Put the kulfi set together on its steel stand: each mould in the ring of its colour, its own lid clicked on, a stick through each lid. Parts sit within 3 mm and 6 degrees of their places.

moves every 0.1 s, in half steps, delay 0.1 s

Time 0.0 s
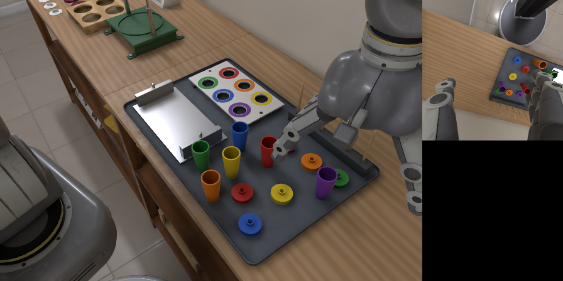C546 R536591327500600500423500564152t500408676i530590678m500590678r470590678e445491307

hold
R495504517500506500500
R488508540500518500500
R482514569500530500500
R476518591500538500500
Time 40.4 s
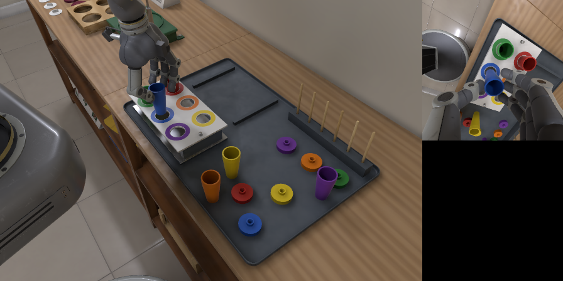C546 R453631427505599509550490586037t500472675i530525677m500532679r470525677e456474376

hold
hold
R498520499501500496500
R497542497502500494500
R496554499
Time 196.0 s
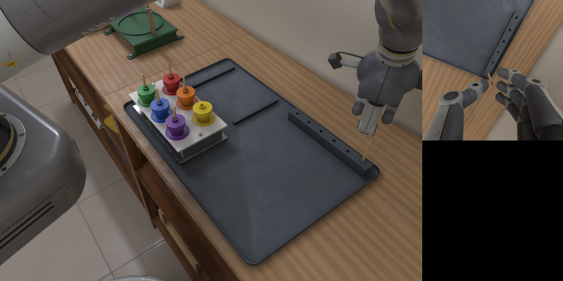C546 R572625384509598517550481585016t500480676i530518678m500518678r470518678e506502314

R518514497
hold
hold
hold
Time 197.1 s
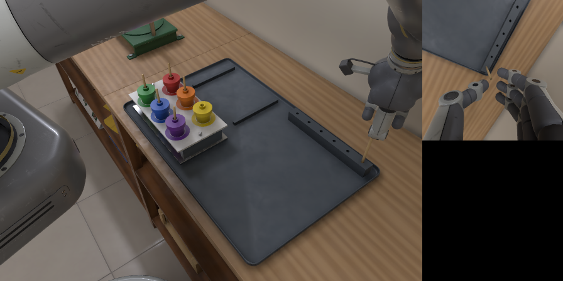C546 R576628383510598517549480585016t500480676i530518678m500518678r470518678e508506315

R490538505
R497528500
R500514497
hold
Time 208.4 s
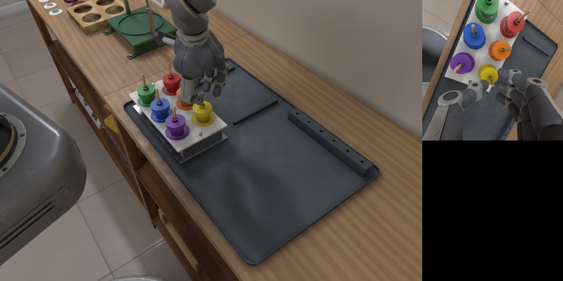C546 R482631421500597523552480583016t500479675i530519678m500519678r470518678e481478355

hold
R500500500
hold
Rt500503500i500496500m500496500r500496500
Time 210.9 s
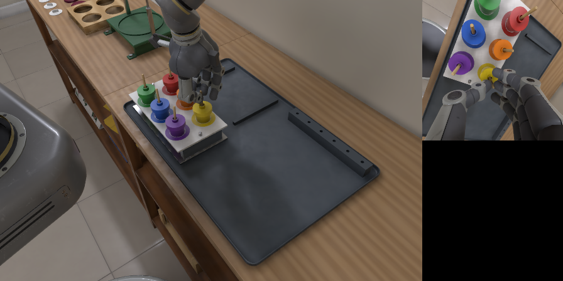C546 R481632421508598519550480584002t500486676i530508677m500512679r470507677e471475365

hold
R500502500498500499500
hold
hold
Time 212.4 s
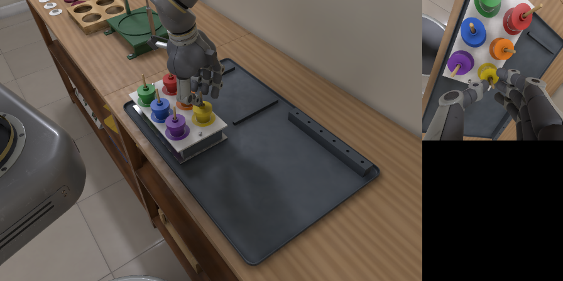C546 R481633422510598517550480584014t500480676i530517678m500518678r470517678e468475368

Ri500501500r500501500
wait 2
R498486499t500499500i500501500r500502500
R498472499
R501464498i500501500r500501500
R497466497
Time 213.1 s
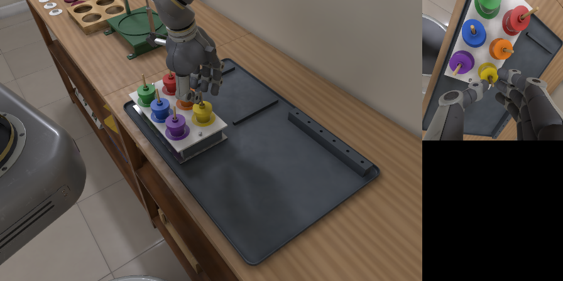C546 R481629421510598517550480585015t500480676i530518678m500518678r470518678e468473365

R479470484503500503500
R460474467506500505500
R443482453508500509500
R439494449509500511500
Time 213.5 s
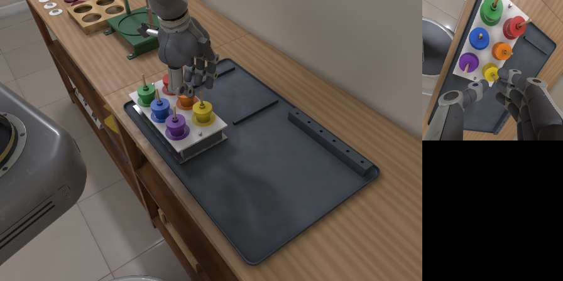C546 R476623418509598519550479584015t500480676i530518678m500518678r470519678e465467359

R456508462508500507500
R475516480502500504500
R484518491
R494514492
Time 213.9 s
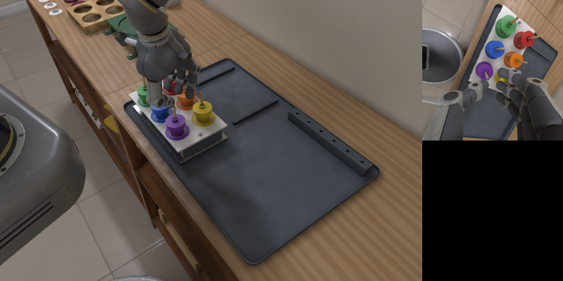C546 R466623410504597524551477583015t500479676i530518678m500518678r470519678e455463361

R497506495500500500500
R498500499
hold
hold
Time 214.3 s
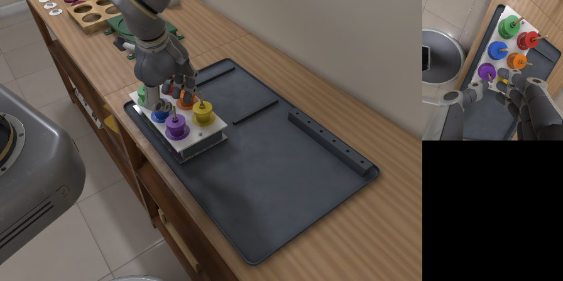C546 R465625409503597524551478583015t500479676i530518678m500518678r470519678e452463364

hold
hold
hold
hold
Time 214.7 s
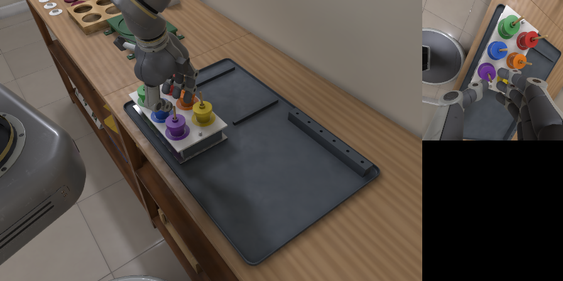C546 R465625409503597524551478583015t500479676i530518678m500518678r470519678e452463364

R497520500502500501500
R496538502
R499536504
R502526501
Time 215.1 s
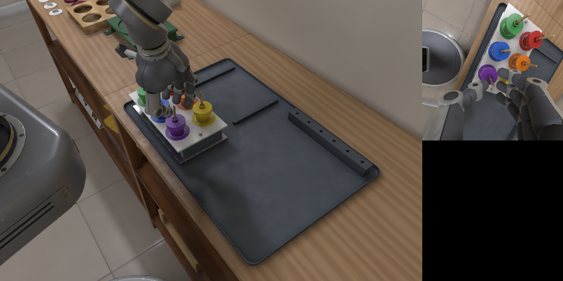C546 R464630409502597524551478583015t500479676i530518678m500518678r470519678e449466371

R503512497
hold
hold
R500500500
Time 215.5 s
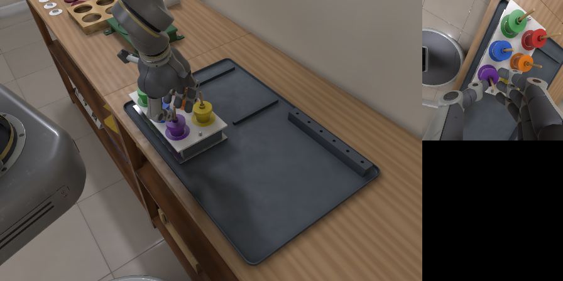C546 R465632409503597525552478583015t500479676i530518678m500518678r470519678e447469376

Rt500504500i500496500m500496500r500496500
Rt500505500i500495500m500495500r500495500
Rt500505500i500495500m500495500r500495500
Rt500505500i500495500m500495500r500495500
Rt500505500i500495500m500495500r500495500
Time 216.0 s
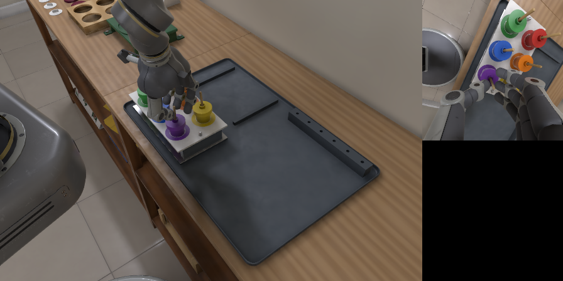C546 R465632409503597524552478583008t500483676i530514678m500514678r470515678e447469376

Rt500505500i500495500m500495500r500495500
Rt500500499i500495500m500500499r500495500
Rt500502498i500499499m500497498r500500499
Rt500503498r500501499
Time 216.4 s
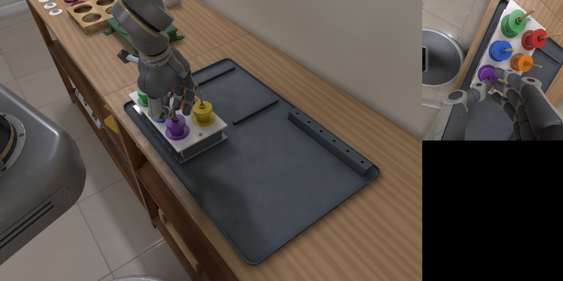C546 R465632409503597524552478583003t500486676i530509678m500512679r470509678e447469376

Rt500504499i500500499m500496499r500500499
hold
hold
R500496500
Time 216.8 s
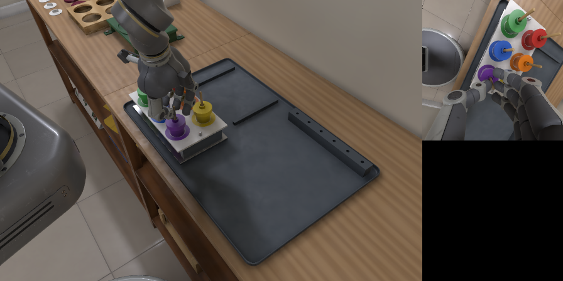C546 R465632409503597524552478583002t500487676i530509677m500512678r470509677e447469376

R499492502497500497500
R497494503494500495500
R496498505492500493500
R496500505494500492500
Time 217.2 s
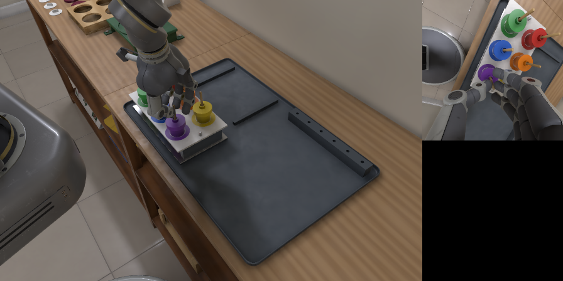C546 R465631409505597522551479583002t500487676i530508677m500512679r470508677e446468376

R497500503494500492500
R496502502494500495500
R499506502497500497500
hold
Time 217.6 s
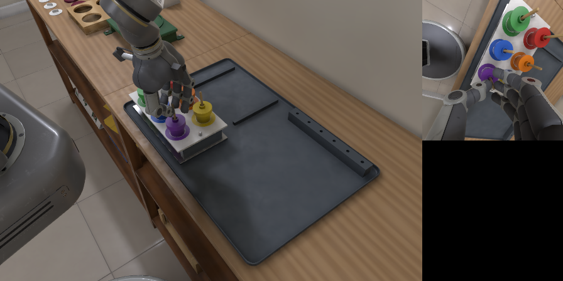C546 R464632410510598518550480584002t500487676i530508677m500512679r470508677e440469378

hold
hold
hold
Rt500502499
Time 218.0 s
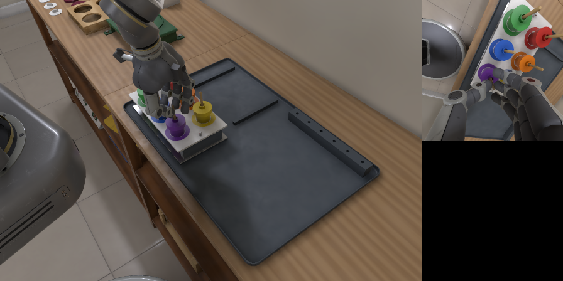C546 R464632410510598517550480584002t500487676i530508677m500512679r470508677e439469379

Rt500501500m500499500
Rt500499500i500501500m500501500r500501500
Rt500498500i500503500m500502500r500503500
Rt500496500i500504500m500504500r500504500
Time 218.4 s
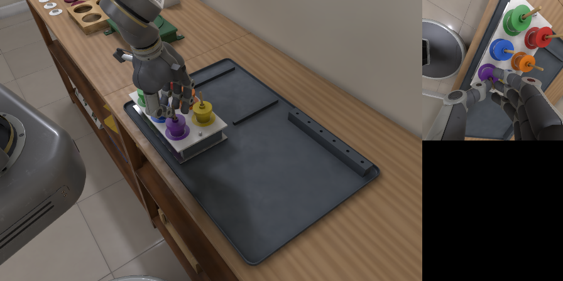C546 R464632410510598517550480584003t500486676i530508677m500513679r470509677e439469379

Rt500495500i500505500m500505500r500505500
Ri500506501m500504500r500506501
Rt500497500i500505501
Rm500500499r500504501
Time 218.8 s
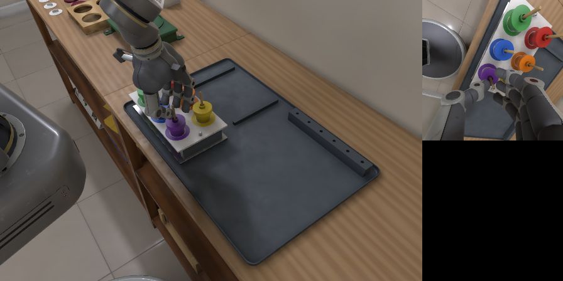C546 R464632410510598517550480584012t500482676i530513677m500518679r470513677e439469379

Ri500502500
hold
Ri500501500
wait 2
R500486500t500492500i500509500m500508500r500508500
R498472499t500483500i500517500m500516500r500517500
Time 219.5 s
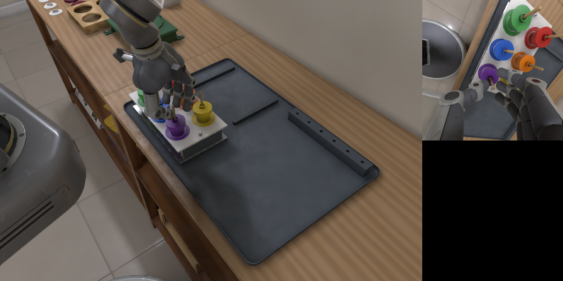C546 R464632410510598517550480584013t500481676i530517678m500517678r470517678e439469379

R500466497t500476500i500524500m500524500r500524500
R501466498t500477500i500522500m500522500r500522500
R504458501
R510450498e532472430
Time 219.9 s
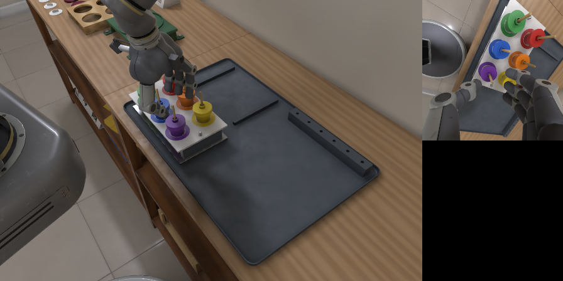C546 R464625410510598517550480584054t500461676i530538678m500538678r470538678e444464370

R522454493499500502500
R537472488496500502500
R552482487495500503500e540500461
R561488485493500505500e536504468
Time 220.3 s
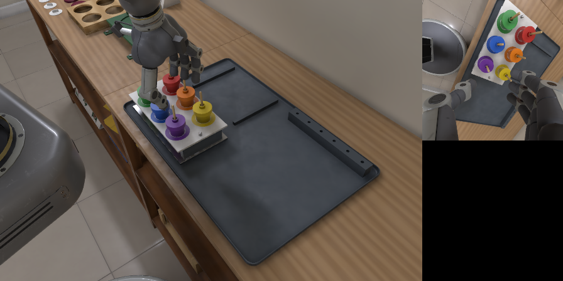C546 R469616408510598516550481585069t500453676i530545678m500545678r470545678e451459356

R574490480492500506500e546510469
R588494476490500505500e559516466
R596496472490500505500e560520468
R596496472489500506500
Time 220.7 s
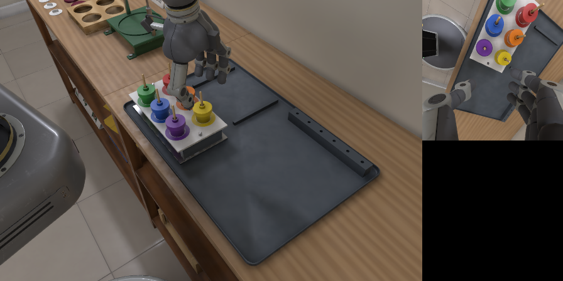C546 R485614404506599510551488585069t500453676i530545678m500545678r470545678e462461348

R592494474489498506500
R585496476490500505500
R570496481492500503500
R547498486
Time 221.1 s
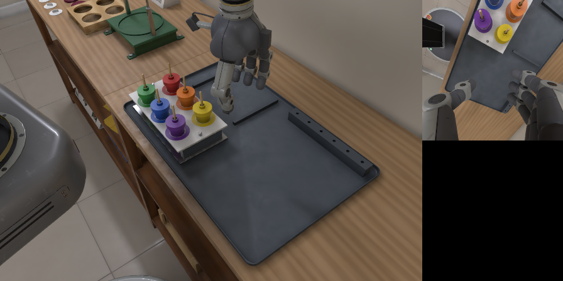C546 R505613398501600502551498586069t500453676i530545678m500545678r470545678e473466343

R521498494
hold
hold
hold
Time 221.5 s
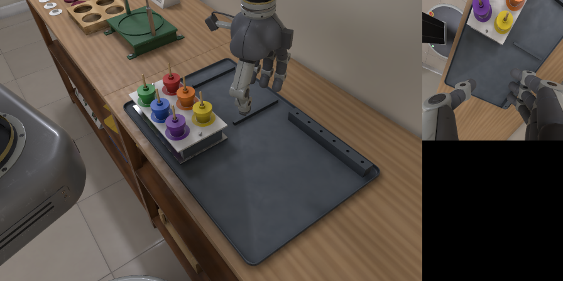C546 R511612396500600500551500586069t500453676i530545678m500545678r470545678e476468342

hold
hold
hold
hold
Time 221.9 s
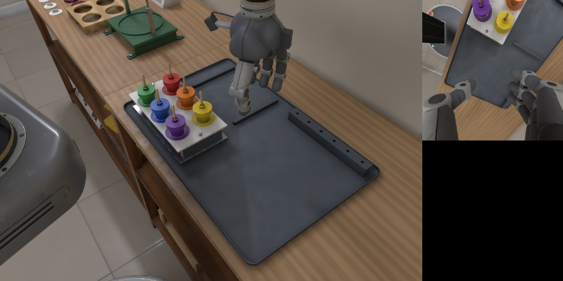C546 R511612396500600500551500586069t500453676i530545678m500545678r470545678e476468342

hold
hold
hold
hold
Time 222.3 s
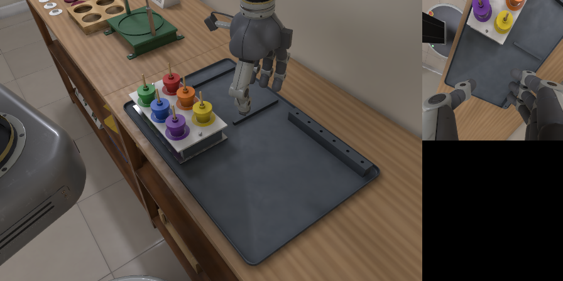C546 R511612396500600500551499586069t500453676i530545678m500545678r470545678e475468342

done
